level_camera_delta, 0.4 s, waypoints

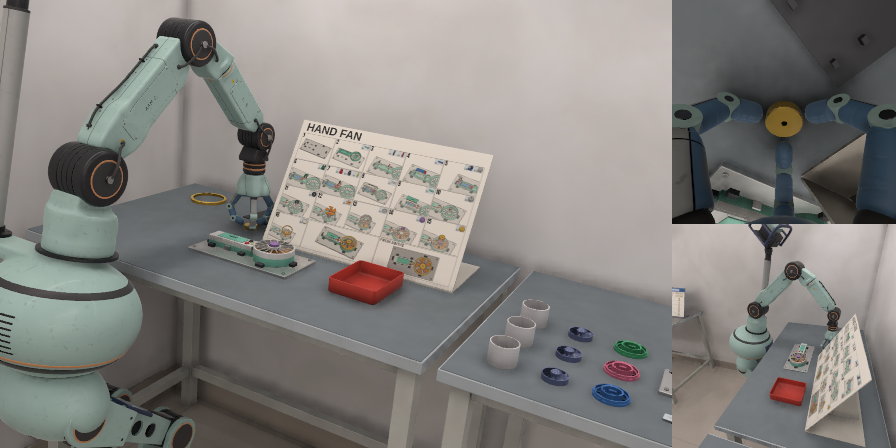R -173 638 1911, 0 100 0, 94 0 -34, 44, tips 0 -30 133, 26 15 133, -26 15 133. Base. Camera 646, 3 30 95, 100 -9 0

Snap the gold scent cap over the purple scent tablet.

R500500500500500501486t500506500i492495500m507496500 B499500500
